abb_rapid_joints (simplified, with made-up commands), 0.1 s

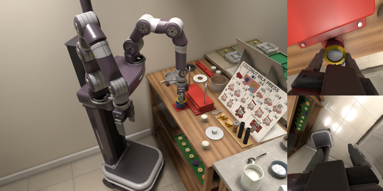R joints 31 -5 22 126 1 36 -31, 282 -320 1083, 1 0 -100, -1 -100 0, 78. L joints 7 36 46 98 38 0 -29, 352 222 829, 0 0 -100, 26 -96 0, 66. Torso joints 784. Base. Camera 741 -895 1831, -40 67 -63, 89 44 -11
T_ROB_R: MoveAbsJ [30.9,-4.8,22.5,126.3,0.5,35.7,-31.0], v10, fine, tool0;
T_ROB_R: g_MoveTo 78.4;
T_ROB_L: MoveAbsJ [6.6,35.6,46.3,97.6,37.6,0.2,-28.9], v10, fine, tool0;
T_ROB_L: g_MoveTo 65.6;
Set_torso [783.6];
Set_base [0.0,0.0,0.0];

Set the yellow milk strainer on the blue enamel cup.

T_ROB_L: MoveAbsJ [7.1,32.2,53.9,92.6,37.4,1.1,-29.2], v400, fine, tool0;
T_ROB_L: g_MoveTo 55.7;
Set_base [0.0,0.1,0.0];
